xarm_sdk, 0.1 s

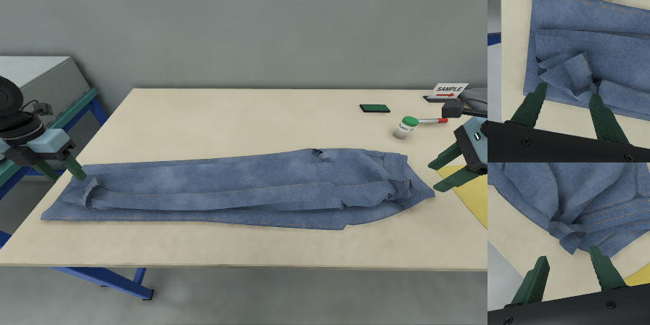R 463 -432 130, 7 8 -99, 92 -39 3, 54. L 489 430 96, -6 0 -100, 0 -100 0, 57. Base. Head 0 48. Camera 203 0 460, 67 0 -74, 0 -100 0
right.set_servo_cartesian([462.9, -432.0, 129.9, 178.2, -5.8, 66.9])
right.set_gripper_position(420)
left.set_servo_cartesian([489.2, 430.3, 95.8, -179.8, 3.5, 0.3])
left.set_gripper_position(441)
base.move(0.0, 0.0, 0.0)
head.move(0.0, 48.0)

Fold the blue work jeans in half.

right.set_servo_cartesian([472.1, -430.8, 126.9, 178.5, -3.5, 74.7])
left.set_servo_cartesian([501.1, 429.0, 93.6, -179.7, 7.4, 0.2])
head.move(0.1, 48.0)
